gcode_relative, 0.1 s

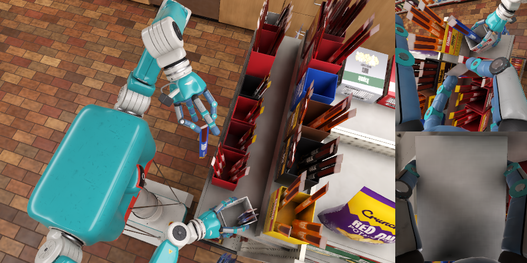R 481 0 65, 67 55 -50, -17 77 61, 110, tips 0 -63 125, 62 0 125, 0 61 125, -62 0 125. L 337 141 399, 59 -48 -65, -66 -75 -4, 20, tips 0 17 123, 84 0 118, 0 -16 123, -76 0 122. Camera 413 -115 974, -13 37 -92, 95 32 -1

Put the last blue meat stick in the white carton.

T1 G91 G1 X0.0 Y0.0 Z0.0 A0.0 B0.0 C0.0 S95.4
T2 G91 G1 X7.6 Y-20.4 Z0.3 A0.1 B0.1 C-2.3 S5.3
